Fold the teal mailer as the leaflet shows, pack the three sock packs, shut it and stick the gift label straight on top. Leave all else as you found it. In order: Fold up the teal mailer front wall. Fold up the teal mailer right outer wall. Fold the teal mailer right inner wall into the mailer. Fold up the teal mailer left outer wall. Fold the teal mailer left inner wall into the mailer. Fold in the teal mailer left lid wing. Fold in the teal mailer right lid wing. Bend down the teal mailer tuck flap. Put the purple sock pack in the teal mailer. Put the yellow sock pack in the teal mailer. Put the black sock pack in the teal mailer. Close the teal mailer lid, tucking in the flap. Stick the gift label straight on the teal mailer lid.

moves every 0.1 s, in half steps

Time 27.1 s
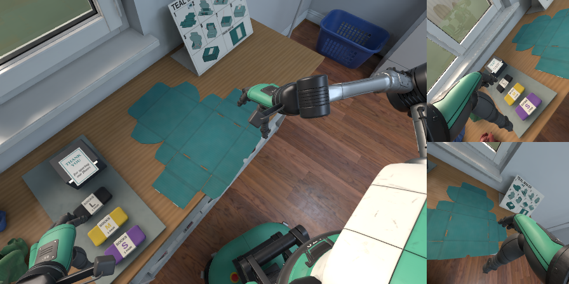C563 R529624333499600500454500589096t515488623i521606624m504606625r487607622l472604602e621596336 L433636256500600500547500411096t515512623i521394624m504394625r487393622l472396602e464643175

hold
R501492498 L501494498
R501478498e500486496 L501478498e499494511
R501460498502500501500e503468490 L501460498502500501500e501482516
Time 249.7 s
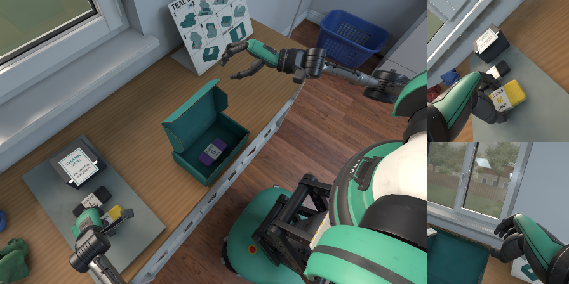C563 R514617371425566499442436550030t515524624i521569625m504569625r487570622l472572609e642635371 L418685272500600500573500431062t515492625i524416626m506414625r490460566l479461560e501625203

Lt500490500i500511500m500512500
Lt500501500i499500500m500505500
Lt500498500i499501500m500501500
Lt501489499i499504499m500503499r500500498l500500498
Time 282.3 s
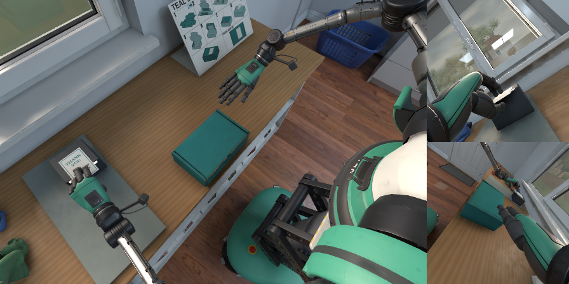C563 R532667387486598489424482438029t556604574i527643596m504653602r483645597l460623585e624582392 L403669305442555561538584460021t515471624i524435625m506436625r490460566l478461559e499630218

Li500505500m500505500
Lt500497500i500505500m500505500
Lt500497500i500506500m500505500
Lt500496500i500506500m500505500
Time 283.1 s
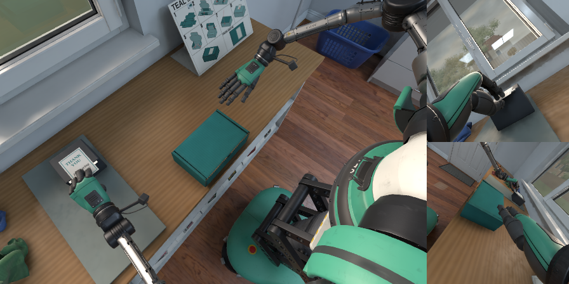C563 R532666387486598489424482438029t556604574i527643596m504653602r483645597l460623585e624582392 L403669305442555561538584461004t515465625i524447626m507446626r490460566l478461559e499630218

Lt500494500m500500499
Lt500495498i499505499m500505498
Lt501492497i499508498m499508497r500500498l501500498
Lr500500497
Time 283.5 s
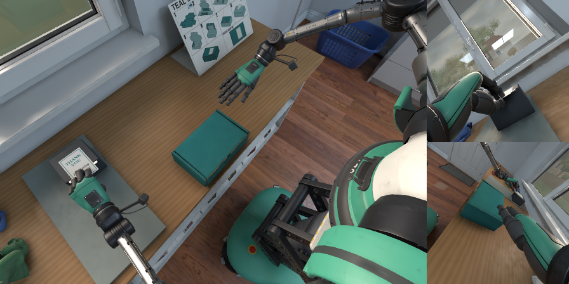C563 R532666387486598489424482438029t556604574i527643596m504653602r483645597l460623585e624582392 L403668305442554561538584461001t515463624i524448625m506446626r490460565l479461558e499630218

Lt501491497i499506498l501500497
Lt501490497r500500497
Lt501489497m500507497r500500497l500500498e493492501
Lt501488496i498507498m500508497l500500498
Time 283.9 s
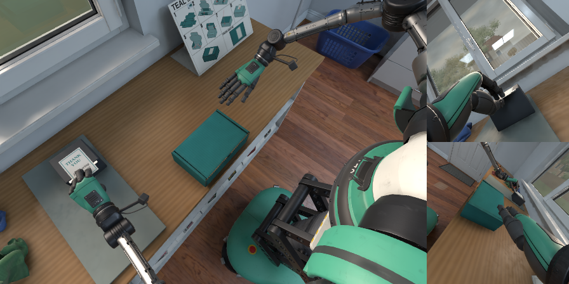C563 R532666387486598489424482438029t556604574i527643596m504653602r483645597l460623585e624582392 L403668305442554561538584461000t516462624i525448625m506447626r490460561l479461556e498630218

L499500502t501488496m499508496r500499497l500499498e489486499
L496492505500500500500t501487495i497508497m499509495l501499498
L492482507t501486495i497508497m499509495r500499498l501499498
L490476511
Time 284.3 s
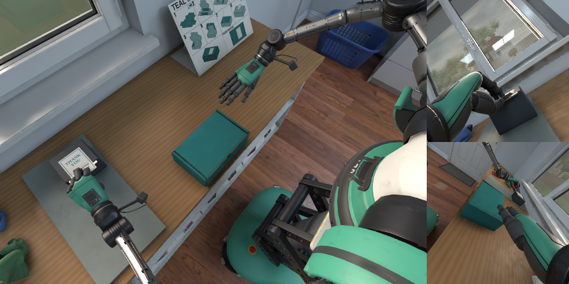C563 R532666387486598489424482438029t556604574i527643596m504653602r483645597l460623585e624582392 L403666306442554561537584461000t515461624i524449625m506449624r490459559l479459553e497628218

L487470514502500501500t501486495i498508497r500499498l500499498
L483464516
L480456519504500502500i498509496r500499498
L480454519505498503500
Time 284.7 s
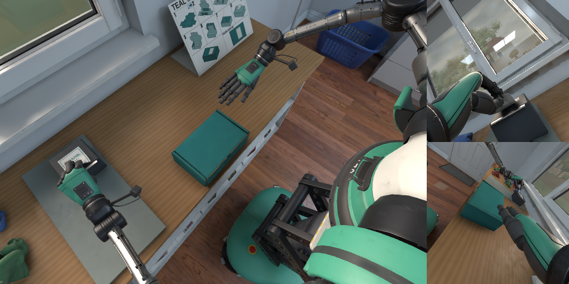C563 R532666387486598489424482438029t556604574i527643596m504653602r483645597l460623585e624582392 L399659309442553562537585463000t515460623i524449626m506449625r490458557l479459552e495626219

L480454519505498503500
L484454515505500503500t502490496i497507497m499506497r499499499l500500499
L489452508505500503500t501492497m499505498
L497456501
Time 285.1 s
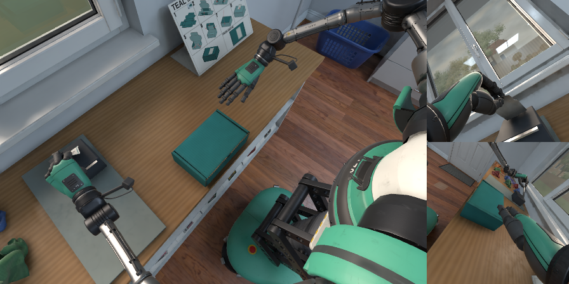C563 R532667387486598489424482438029t556604574i527643596m504653602r483645597l460623585e624582392 L396648312440549564536587466000t515460623i523450625m506449625r490457556l478458551e493624221

L505458494504498502500i498506497
L510462489t502491497m500504498
L531474486504498502500
L567486485504498500500e540530444
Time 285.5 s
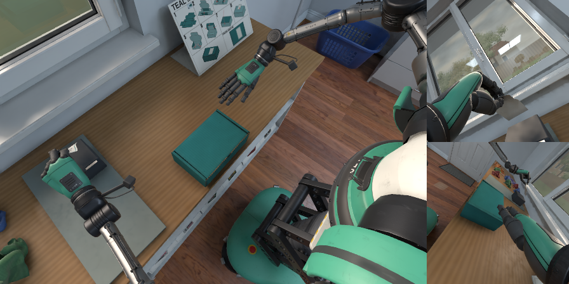C563 R532667387486598489424482438029t556604574i527643596m504653602r483645597l460623585e624582392 L401642310439547564535588469000t515460623i523449625m506449625r490457556l478458551e495625216

L597498487t502490497i499507498m500505498e562552441
L609498499502498501500t502489496i498508497m500506497e574566456
L610502511502496501500t502487496i498509497e578568475
L609502519t502486495m499507496e569552482
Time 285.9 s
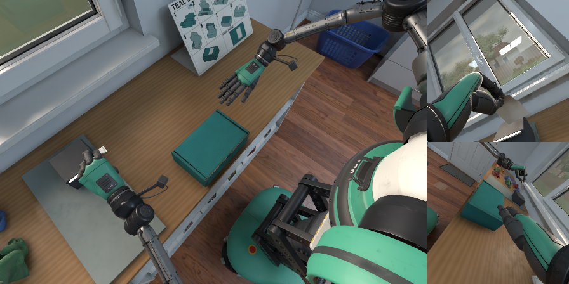C563 R532666387486598489424482438029t556604574i527643596m504653602r483645597l460623585e625582392 L423642311438547563536588470000t515460624i524450625m507450625r490457556l478458551e510637207

L609502523502498501500e552530480
L611506528502498501500e537518482
L610508530
L610508530
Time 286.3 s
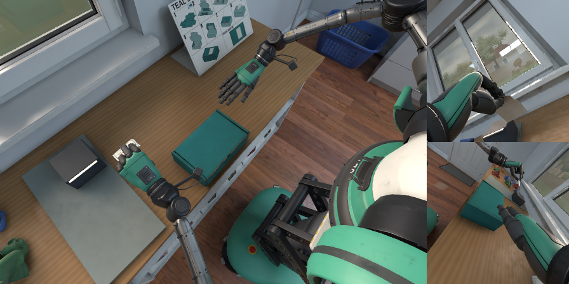C563 R532666387486598489424482438029t556604574i527643596m504653602r483645597l460623585e624582392 L445644317437546563536589471000t515460624i524450625m507450625r490457556l478458551e519642203

L609508532
L608508534502498501500
L606508533t502489496i497507497m499505497
L606510533t502491497i498506497m499504498
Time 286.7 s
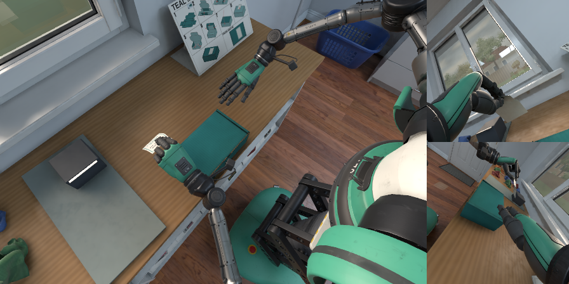C563 R532667387486598489424482438029t556604574i527643596m504653602r483645597l460623585e624582392 L465646324437545563536589471000t515460624i524450625m506450625r490457556l478458551e526647204

L605510535
L603512534
L603512534
L605512535500500500500
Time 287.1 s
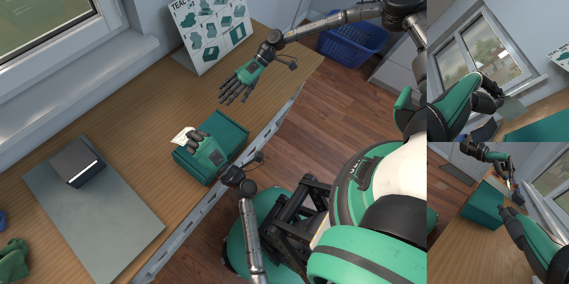C563 R532667387486598489424482438029t556604574i527643596m504653602r483645597l460623585e624582392 L489649332437545563535589471000t515460624i524450625m506449625r490457556l478458551e536652209

L605512535
L605514535
L586512528501500498500
L546506515
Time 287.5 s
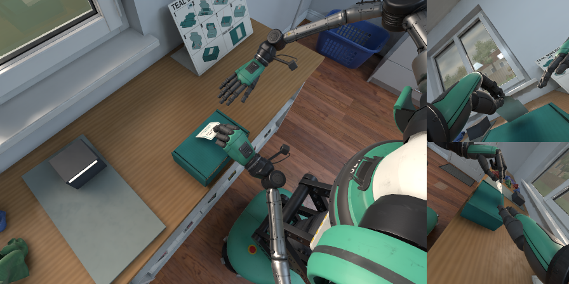C563 R532667387486598489424482438029t556604574i527643596m504653602r483645597l460623585e624582392 L509652339437546563536589472000t515460624i524450625m506449625r490457556l478458551e547657216

hold
L497500501500500500500
L498500499
hold
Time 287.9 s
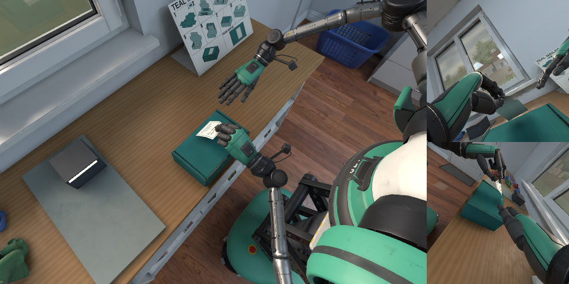C563 R532667387486598489424482438029t556604574i527643596m504653602r483645597l460623585e624582392 L509652339436546562536589472000t515460624i524450625m506449625r490457556l478458551e548657216

R499500497 L502500501501500503500
R496504489 L503502504500500504500
R493506483e497510501 L505506504499500506500
R491506482e502516501 L505506504499498506500
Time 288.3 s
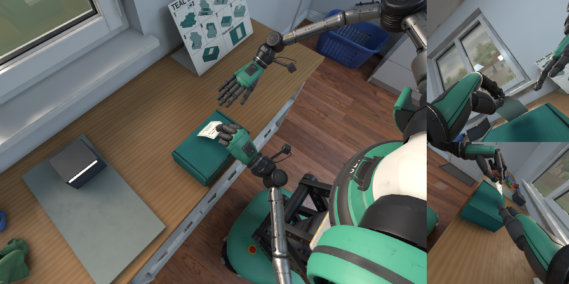C563 R531667385486598489424482438029t556604574i527643596m504653602r483645597l460623585e624582392 L510652339435544562534590472000t515460624i524450625m506449625r490457556l478458551e547657217

R491506482499500502500e497514501 L503504504500498504500
R491506482 L503504504500498504500
R490506480499500502500 L502504501
R489508477497500501500 L500504500
